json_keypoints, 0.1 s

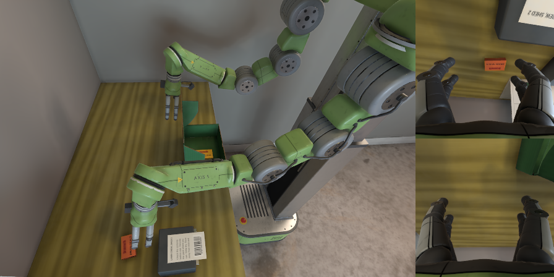R 543 -222 902, 14 0 -99, 0 100 0, 126, tips 18 -75 147, 18 74 147, -18 74 147, -18 -74 147. L 640 297 882, 24 2 -97, -10 100 0, 108, tips 19 62 147, 18 -62 147, -18 -62 147, -18 62 147. Base. Camera 503 526 1546, -13 -64 -76, -99 12 7
{"right": {"points": [526.5, -222.0, 1021.3, 542.8, -295.0, 902.4, 542.8, -148.9, 902.5], "thumb": [18.4, -74.5, 146.8], "index": [18.4, 74.4, 146.9], "middle": [-18.4, 74.4, 147.1], "ring": [-18.4, -73.6, 146.8]}, "left": {"points": [610.6, 294.5, 998.2, 633.8, 360.6, 881.6, 645.9, 233.1, 882.1], "thumb": [18.6, 62.4, 147.1], "index": [18.4, -61.6, 146.9], "middle": [-18.4, -61.6, 146.9], "ring": [-18.4, 62.2, 147.1]}, "base": [0.0, 0.0, 0.000]}

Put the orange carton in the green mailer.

{"right": {"points": [525.1, -221.9, 1022.1, 541.8, -294.8, 903.2, 541.8, -148.7, 903.3], "thumb": [18.4, -74.4, 146.9], "index": [18.4, 73.7, 147.2], "middle": [-18.4, 74.4, 147.2], "ring": [-18.4, -74.5, 147.0]}, "left": {"points": [635.8, 323.7, 986.9, 666.4, 387.9, 873.8, 684.7, 271.6, 874.0], "thumb": [18.6, 56.4, 147.1], "index": [18.4, -57.6, 146.9], "middle": [-18.4, -57.6, 146.9], "ring": [-18.4, 53.2, 147.1]}, "base": [0.1, 0.0, 0.000]}
